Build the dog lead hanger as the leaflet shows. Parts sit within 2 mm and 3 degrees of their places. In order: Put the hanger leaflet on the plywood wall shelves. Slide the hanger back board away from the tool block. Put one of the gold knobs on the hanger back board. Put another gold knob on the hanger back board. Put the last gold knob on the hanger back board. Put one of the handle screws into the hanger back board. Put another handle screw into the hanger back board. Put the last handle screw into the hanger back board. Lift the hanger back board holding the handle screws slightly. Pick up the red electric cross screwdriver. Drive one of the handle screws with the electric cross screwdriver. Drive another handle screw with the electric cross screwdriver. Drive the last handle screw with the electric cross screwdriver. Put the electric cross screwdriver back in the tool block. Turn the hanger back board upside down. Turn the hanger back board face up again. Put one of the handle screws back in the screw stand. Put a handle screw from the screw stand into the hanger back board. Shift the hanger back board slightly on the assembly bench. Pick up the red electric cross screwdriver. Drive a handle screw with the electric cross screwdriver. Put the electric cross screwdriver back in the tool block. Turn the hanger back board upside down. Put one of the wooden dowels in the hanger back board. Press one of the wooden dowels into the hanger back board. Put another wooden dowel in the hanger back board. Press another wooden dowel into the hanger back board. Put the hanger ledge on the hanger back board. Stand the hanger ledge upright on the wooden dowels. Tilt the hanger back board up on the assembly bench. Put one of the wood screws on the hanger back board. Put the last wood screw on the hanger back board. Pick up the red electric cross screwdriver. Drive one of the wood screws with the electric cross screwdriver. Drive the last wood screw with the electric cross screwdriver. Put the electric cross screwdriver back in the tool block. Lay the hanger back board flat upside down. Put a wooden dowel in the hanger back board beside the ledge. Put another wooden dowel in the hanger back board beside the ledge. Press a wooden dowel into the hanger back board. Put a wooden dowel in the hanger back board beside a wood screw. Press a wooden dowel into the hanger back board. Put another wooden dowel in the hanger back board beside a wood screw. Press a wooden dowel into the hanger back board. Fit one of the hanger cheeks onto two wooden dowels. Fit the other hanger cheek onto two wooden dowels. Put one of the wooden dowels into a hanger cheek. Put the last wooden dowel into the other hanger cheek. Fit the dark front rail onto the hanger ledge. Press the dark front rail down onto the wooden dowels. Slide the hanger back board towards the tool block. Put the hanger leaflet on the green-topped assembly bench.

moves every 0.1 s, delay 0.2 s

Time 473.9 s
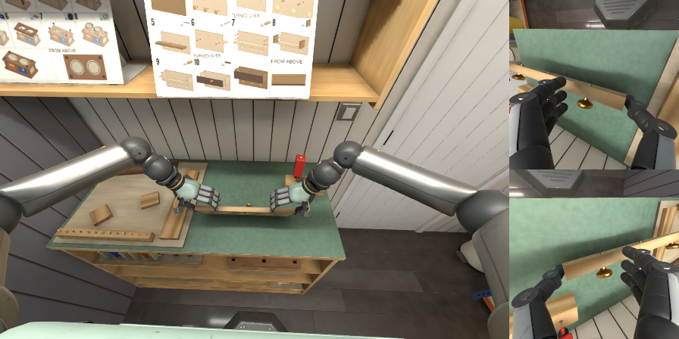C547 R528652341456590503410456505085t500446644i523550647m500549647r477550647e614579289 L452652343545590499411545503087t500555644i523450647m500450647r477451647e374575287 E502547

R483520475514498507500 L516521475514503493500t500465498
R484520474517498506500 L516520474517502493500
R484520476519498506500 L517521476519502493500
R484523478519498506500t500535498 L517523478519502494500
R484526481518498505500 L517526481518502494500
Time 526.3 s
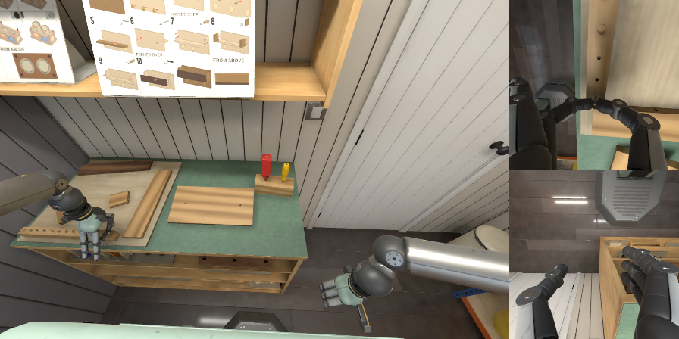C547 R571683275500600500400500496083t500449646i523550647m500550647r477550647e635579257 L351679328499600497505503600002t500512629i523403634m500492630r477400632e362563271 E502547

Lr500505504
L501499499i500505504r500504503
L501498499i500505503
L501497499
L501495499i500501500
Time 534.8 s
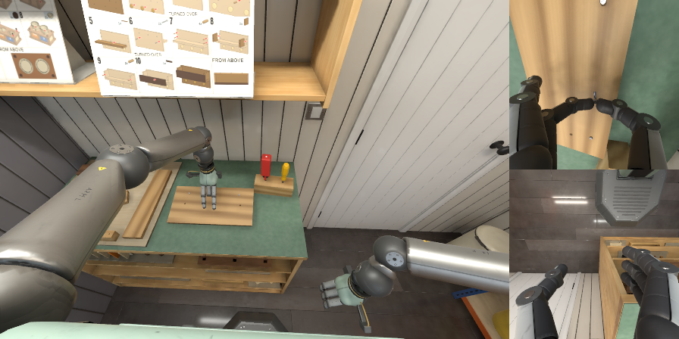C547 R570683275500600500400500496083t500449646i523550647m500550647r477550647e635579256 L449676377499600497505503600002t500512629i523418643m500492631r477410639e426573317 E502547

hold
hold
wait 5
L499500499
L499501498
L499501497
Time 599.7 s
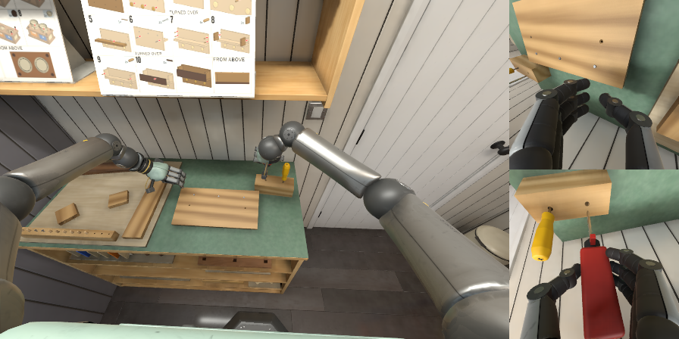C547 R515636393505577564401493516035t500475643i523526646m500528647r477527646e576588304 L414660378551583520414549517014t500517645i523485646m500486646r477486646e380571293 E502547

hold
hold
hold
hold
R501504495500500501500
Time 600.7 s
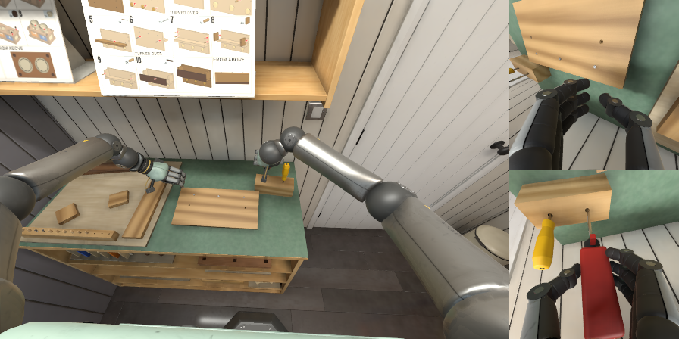C547 R515640392504577564402492515035t500475643i523526646m500527647r477527646e578590303 L414661378551583520414549517014t500517645i523485646m500486646r477486646e380571293 E502547

R501502501
R501502501
R502502501
R502503499
R502503499
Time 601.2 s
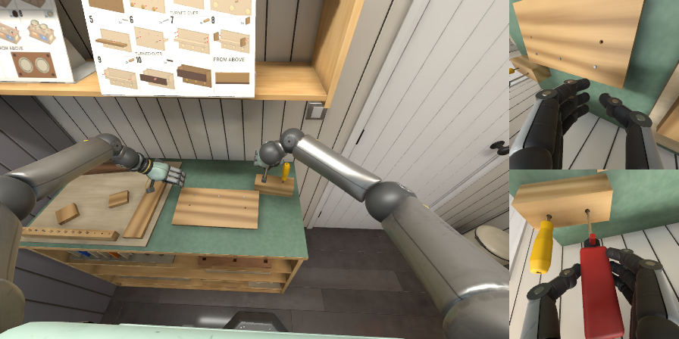C547 R515642393504577563402492516035t500475643i523526646m500528647r477527647e577590303 L414661379551583520414549517014t500517645i523485646m500486646r477486646e380571293 E502547

R501503499
R501503499
R501503499
R501501499
hold
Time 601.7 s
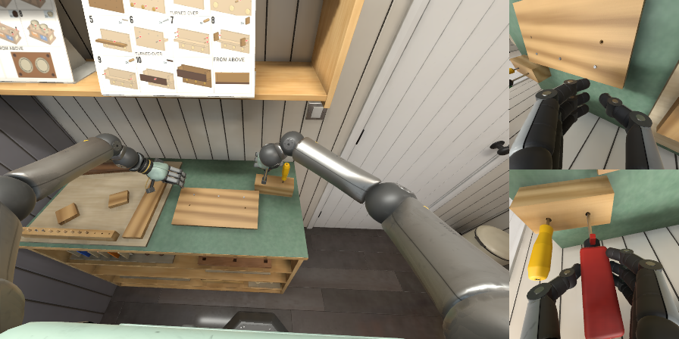C547 R516645393504578563402492516035t500475643i523526646m500528647r477527647e578590303 L414661379551583520414549517014t500517645i523485646m500486646r477486646e380571293 E502547

hold
R501507499502500500500
R501516499
R502521498
R501519499
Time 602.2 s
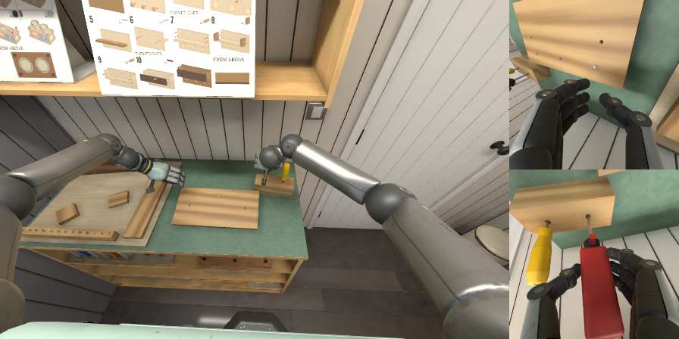C547 R516648393504577563402492516035t500475643i523526646m500528647r477527647e578591303 L414661379551583520414549517014t500517645i523485646m500486646r477486646e380571293 E502547

R501517499e498500500
R501513498
R501507498
hold
hold
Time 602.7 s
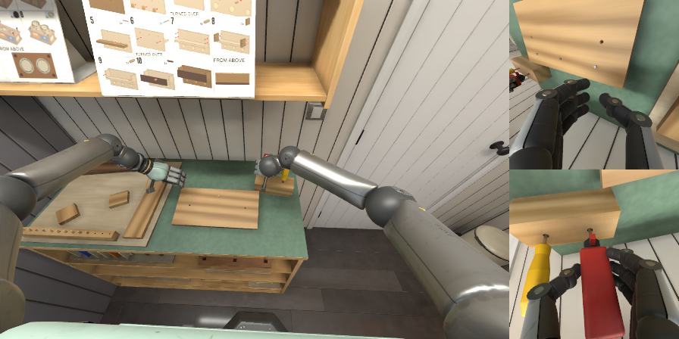C547 R515656393504576564402491516035t500475643i523526646m500528647r477527647e578592302 L414661379551583520414549517014t500517645i523485646m500486646r477486646e380571294 E502547

hold
hold
hold
hold
hold
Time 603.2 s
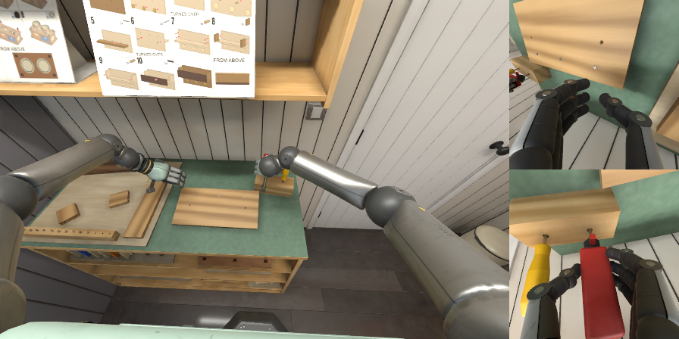C547 R515656394504576564402491516035t500475643i523526646m500528647r477527647e578592303 L415661379552583520414549517014t500517645i523485646m500486646r477486646e380571294 E502547

hold
hold
hold
hold
hold
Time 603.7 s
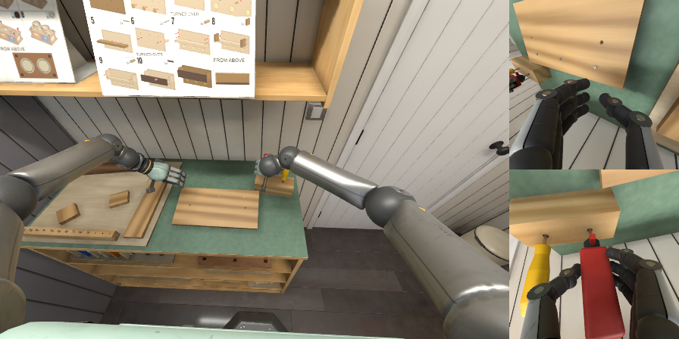C547 R515656394504576564402491516035t500475643i523526646m500528647r477527647e578592303 L415661379551583520414549517014t500517645i523485646m500486646r477486646e380571294 E502547

hold
hold
hold
hold
hold
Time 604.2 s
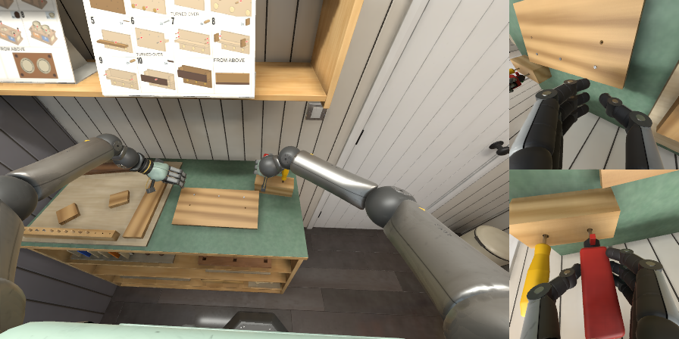C547 R515656394504576564402491516035t500475643i523526646m500528647r477527647e578592303 L415661379551583520414549517014t500517645i523485646m500486646r477486646e380571294 E502547

hold
hold
hold
hold
hold
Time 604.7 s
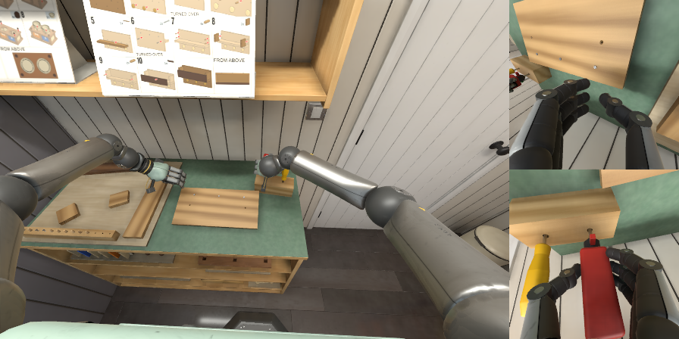C547 R515656394504576564402491516035t500475643i523526646m500528647r477527647e578592303 L415661379551583520414549517014t500517645i523485646m500486646r477486646e380571294 E502547

hold
hold
hold
hold
hold
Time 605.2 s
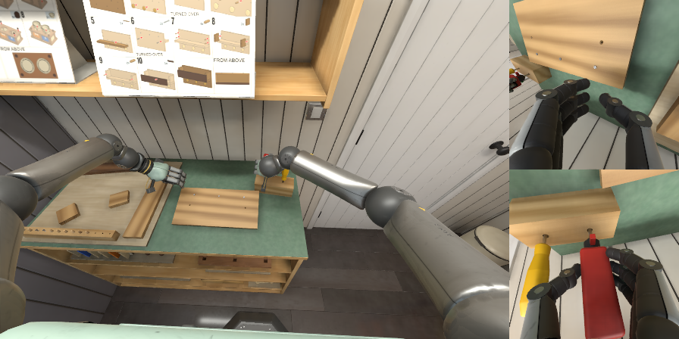C547 R515656394504576564402491516035t500475643i523526646m500528647r477527647e578592303 L414661379551583520414549517014t500517645i523485646m500486646r477486646e380571294 E502547

R502503499t500532486i500481495m500478494r500480494
R502500499t500513496i500492498m500491498r500492498
Rt500499500i500500501m500501500r500501500
R502499498i500501500
R501493491500500500500r500501500
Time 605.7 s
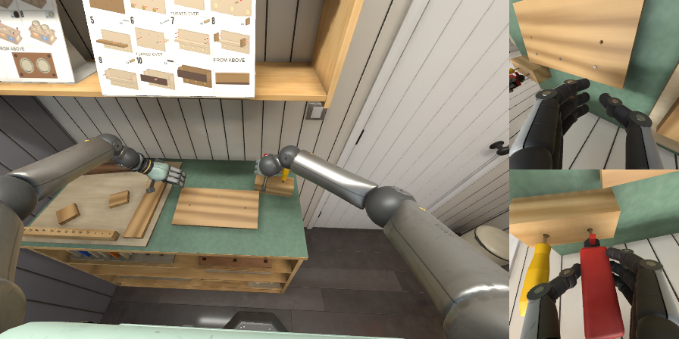C547 R515655393504577564402492515036t500474643i523527646m500528647r477527647e578592302 L415661379551583520414549517014t500517645i523485646m500486646r477486646e380571294 E502547

R500485485t500500499i500501500m500501500
R500478481t500498500i500502500m500502500r500502500
R500476479t500493500i500506500m500506499r500507499
R500480482t500488501i500510500m500510498r500511499
R500486487t500487502i500511500m500510499r500513499
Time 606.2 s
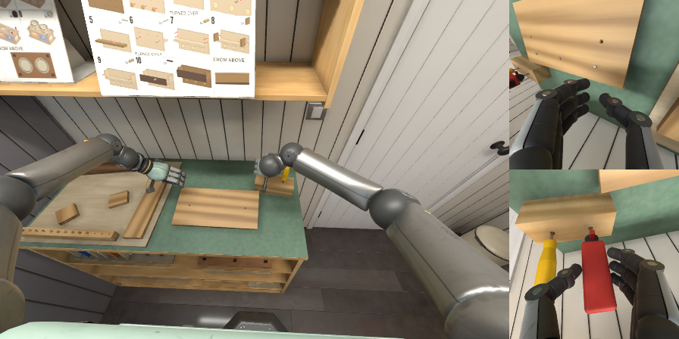C547 R515649387503577564402492515042t500472643i523529646m500532647r477531647e580593301 L414661378551583520414549517014t500517645i523485646m500486646r477486646e380571293 E502547

Rm500506500r500507500
R501498498r500502500
hold
hold
R498502496498498502500t500498500i500502500m500501500r500500501 L502508499t500502500i500498500m500497500r500497500
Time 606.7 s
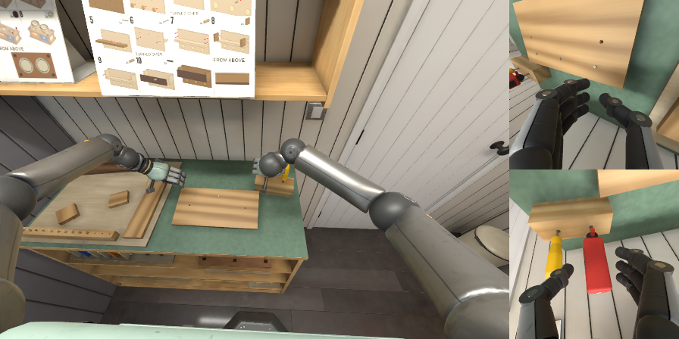C547 R515644383504577564402492515064t500459645i523540646m500541646r477542646e581595300 L414661379551583520414549517014t500517645i523485646m500486646r477486646e380571293 E502547

R495505494496496505500t500495500i500505500m500504500r500504500 L502516500500501500500t500505500i500495500m500494500r500494500
R493510493493493508500t500491500i500509500m500508500r500507500 L502519499t500509500i500491500m500491500r500491500
R491512493491492510500t500491500m500508500r500508500 L502514500t500511500i500489500m500489500r500489500
R490512492491492511500t500494500 L502508499t500512500i500488500m500488500r500488500
R490512491491491512500r500503500 L501501498t500512500i500488500m500488500r500488500
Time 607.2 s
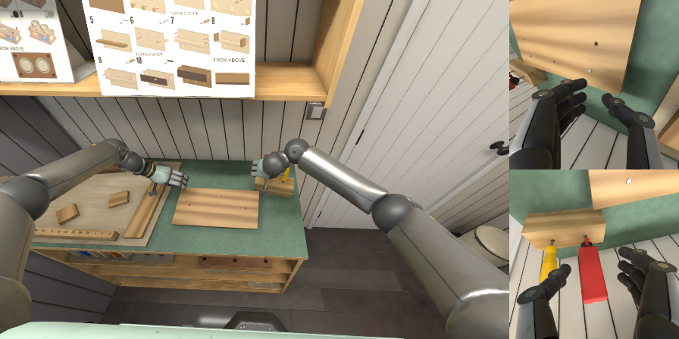C547 R513647382495580559402486510072t500455645i523544646m500545647r477545647e582596299 L415666379552583519415549518022t500521645i523480646m500481646r477481646e383574296 E502547

R490512491491491512500 Lt500513500i500488500m500488500r500488500
R490511492490491512500 Lt500513500i500488500m500488500r500488500
R489513491490491511500 Lt500513500i500488500m500488500r500488500
R489515492491491511500 Lt500513500i500488500m500488500r500488500
R490521492492492510500 Lt500511500i500491500m500490500r500490500
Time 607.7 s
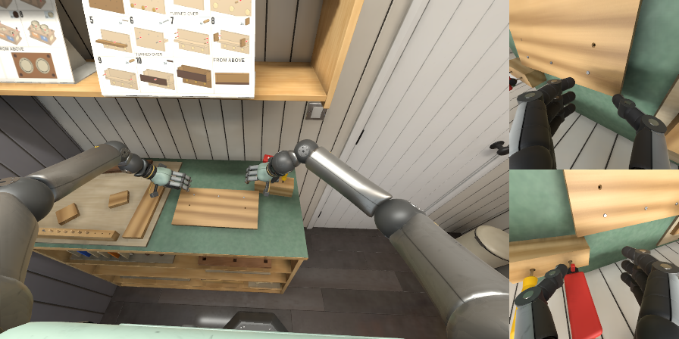C547 R506654378469585542406466499083t500449645i523549646m500550647r477550647e584598297 L415669379552583519415549518056t500538645i523463646m500464646r477463646e384575296 E502547

R494524494495495507500 Li500494500
R497524495497497504500
R499517497
R500508499
hold
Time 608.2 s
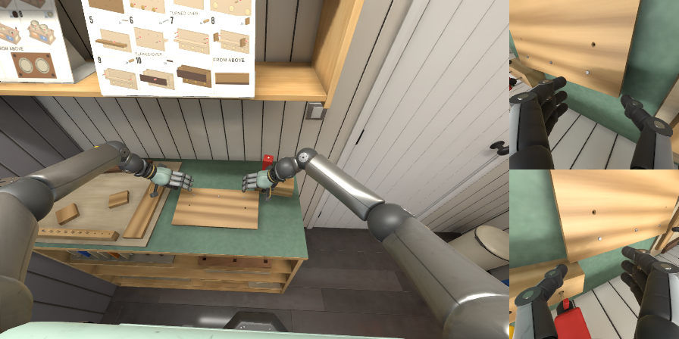C547 R501666374452584526413452493083t500449645i523549646m500550647r477550647e580601296 L415669379552583519415549518083t500551645i523451647m500451646r477451646e384575296 E502547

hold
hold
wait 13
R500508499 L502508498
R500516499500499501500 L502516499
R499518499 L503516499500501501500
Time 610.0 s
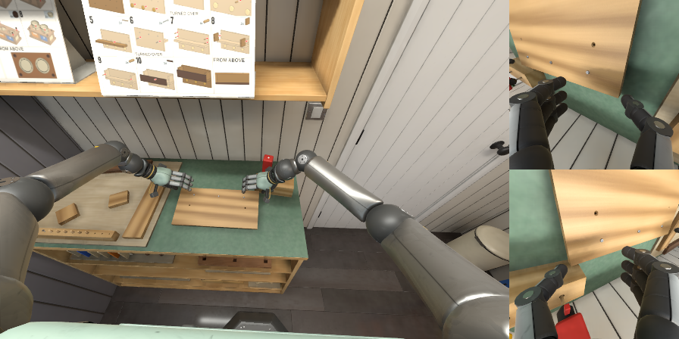C547 R500668374452584526413452493083t500449645i523549646m500550647r477550647e580602295 L415669379552583519415549518084t500552645i523450647m500450646r477450646e384575296 E502547

R499512500 L504510499
R496505499 L506505498
R493501499 L509501497
R488498499 L513498497
R486498499 L515498497
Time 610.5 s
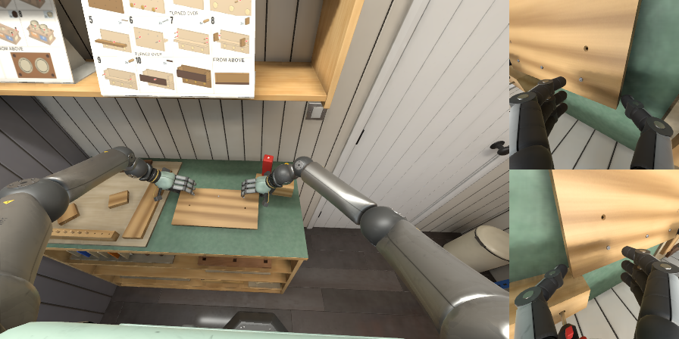C547 R499675374451583526413451492083t500449645i523549646m500550647r477550647e577603295 L416676379551584519414548519084t500552645i523450647m500450646r477450646e388579298 E502547

R485498499 L518498497t500497500
R484499499t500506501 L520499498
R486499498t500510502 L517500498t500489501
R489500498t500515502 Lt500484502
R492500498499499503500t500520503 Lt500479503
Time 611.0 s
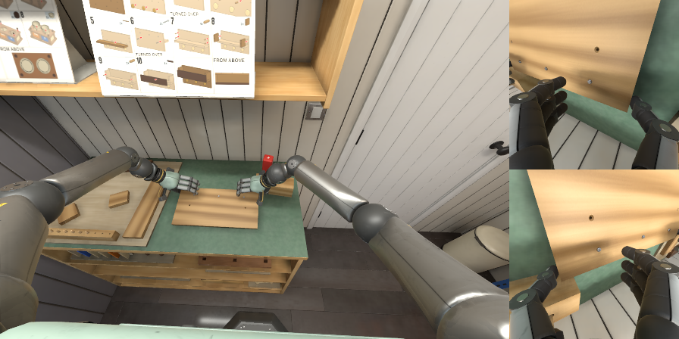C547 R494675376453584526412453493095t500437643i523549646m500550647r477550647e572603297 L420675379549585520413546518096t500564643i523450647m500450646r477450646e386579297 E502547

R492500498t500523503 Lt500476503
Rt500525503 Lt500474502
Rt500528502 Lt500472502
R491497498t500529502 L512498499t500470502
R488487498t500531502 L511488498t500468502
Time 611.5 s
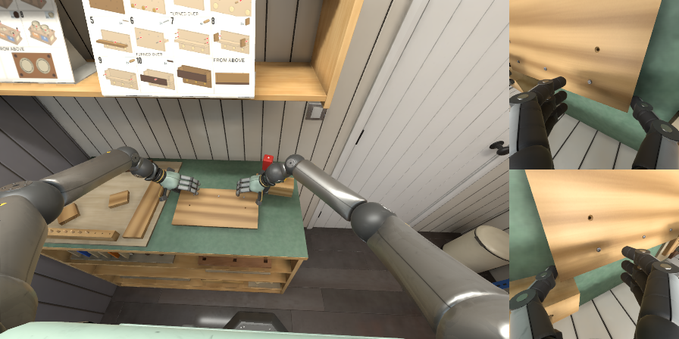C547 R494675376454585526411454494096t500436643i523549646m500550647r477550647e571602298 L420675379548585520413545518096t500564643i523450647m500450646r477450646e386579297 E502547

R486475498t500532501 L509476498500501496500t500467501
R484464499501497504500t500534501e499487509 L508464498t500465500
R483459498t500536500 L509458497501501497500t500464500
R484457498t500537499 L510458497t500463499
R485458497t500538498 L512458499t500461498
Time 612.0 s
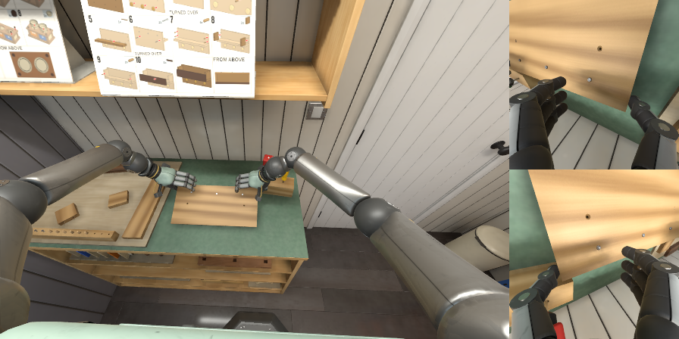C547 R493668375454585525411454494093t500439644i523549646m500550647r477550647e573599298 L419668378548585520413546516093t500561644i523450647m500450646r477450646e382575293 E502547

R486459496t500539498 L514460497t500461498
R487461491t500539497 L515462493t500460497
R487470479t500539497 L516472481
R486481467t500540496 L515483469t500460496
R485490459 L515491462t500460496
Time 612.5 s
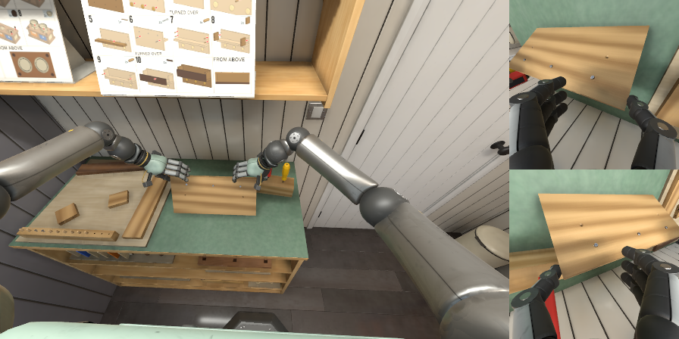C547 R492649374455585525411455493091t500441644i523549646m500550647r477550647e575593302 L417649376547586521412545515091t500559644i523450647m500450646r477450646e375567289 E502547

R485494458500497505500 L515495462t500460496
R485498460 L515499463
R485502461t500539496 L516503464
R484506462 L516507465
R484511461 L516512464t500461495
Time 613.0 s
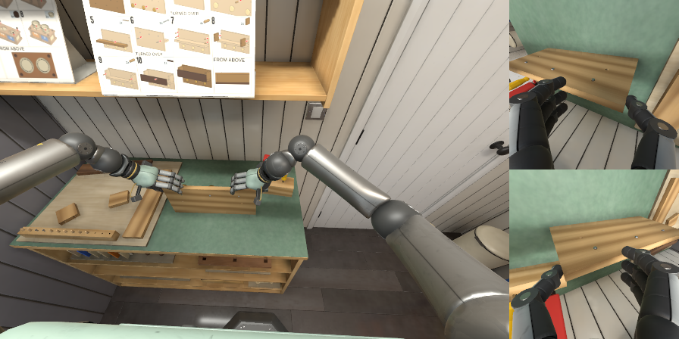C547 R492645356455585526411455492088t500444644i523549646m500550647r477550647e582599297 L415646358547586521412544515088t500556644i523450647m500450646r477450646e364564274 E502547

R484515462 L516516464
R483519464t500536496 L517520467
R483523468 L518524471t500464496
R483525471t500535497 L518527473t500466496
R483526474500498507500 L519529476501504493500t500466497
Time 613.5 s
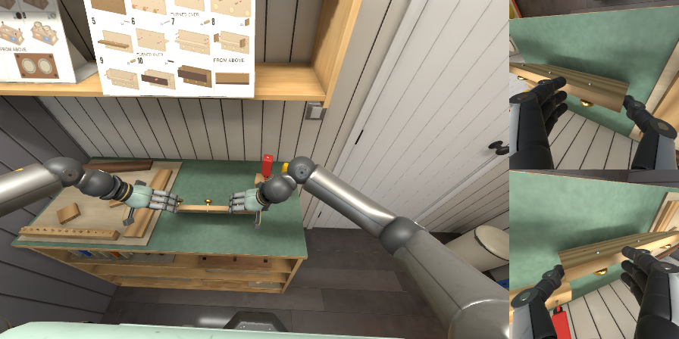C547 R491651341456586526410456492086t500446644i523549646m500550647r477550647e586606291 L414651343545586522411543515085t500552643i523450647m500450646r477450646e357562262 E502547

R484525474503498507500t500535497 L519527476503504493500t500467497
R485525473506498506500 L519527476506503494500t500467498
R485525475508498506500t500535498 L519527476509503494500
R485526477512498506500 L519528479512503494500t500466498
R486525481514498505500t500535498 L519528483514503494500
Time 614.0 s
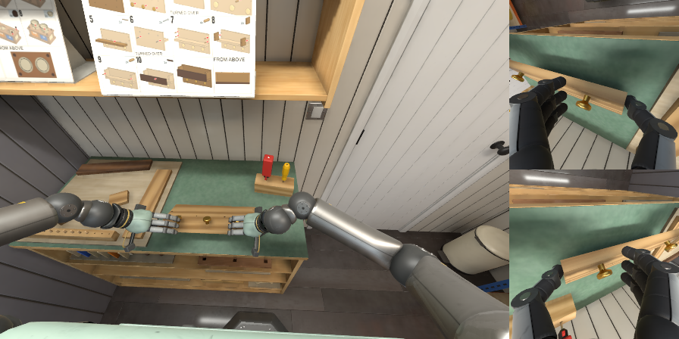C547 R490668325456584531410457490088t500445644i523549646m500550647r477550647e591615277 L413668328546585526412543518088t500556644i523450647m500450646r477450646e356562252 E502547

R487526484512498505500 L519528486512503495500t500465498
R488524489509497505500 L518525490509503495500
R490515492505497505500 L516517495505503495500
R493505495 L513507498
R498499496501498505500 L508501499
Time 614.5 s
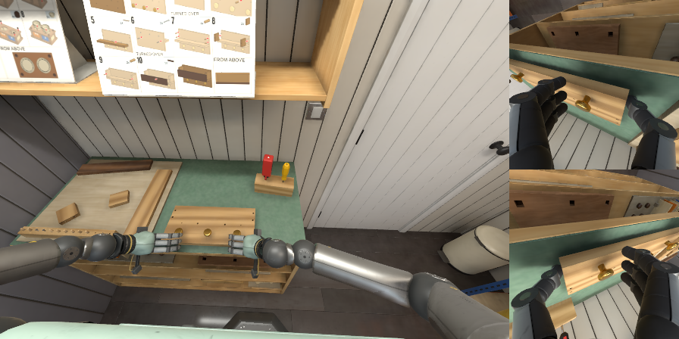C547 R489683320456577545410460481088t500444644i523549646m500550647r477550647e598621263 L413683322548578541412540527089t500557644i523450647m500450646r477450646e356567250 E502547

R503498496 L503500499t500467498
R507497496t500529497 L498499499
R510495496t500523497 L494497499
R512495497t500517498 L491496499t500480498
R513495498t500510499e512491499 L490496499501501498500t500488498
